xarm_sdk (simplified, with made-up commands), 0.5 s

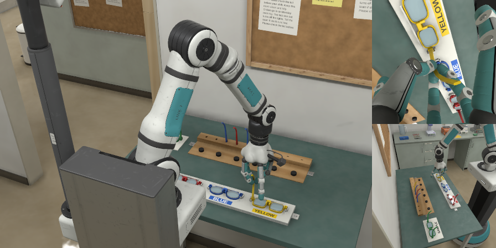R 400 -176 104, -13 2 -99, -24 97 5, 1, tips 0 -6 145, 89 -29 145, 6 8 146, -6 7 146, -89 -29 146. Base. Camera -775 -559 1146, 74 40 -55, 44 -89 -5
arm.set_servo_cartesian([400.3, -175.6, 104.2, 177.0, -6.7, -165.5])
arm.set_gripper_position(4)
arm.move_thumb(0.0, -5.6, 145.2)
arm.move_index(88.9, -29.1, 145.4)
arm.move_middle(6.2, 7.5, 146.1)
arm.move_ring(-6.1, 7.5, 146.3)
arm.move_little(-89.2, -29.0, 145.5)
base.move(0.0, 0.0, 0.0)

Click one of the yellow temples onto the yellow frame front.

arm.set_servo_cartesian([399.4, -174.7, 102.4, 177.0, -6.8, -165.3])
arm.set_gripper_position(70)
arm.move_thumb(-1.0, 16.0, 128.3)
arm.move_index(89.4, -29.3, 145.2)
arm.move_middle(-7.0, -4.7, 134.8)
arm.move_ring(10.8, -14.1, 125.6)
arm.move_little(-89.0, -29.1, 145.5)
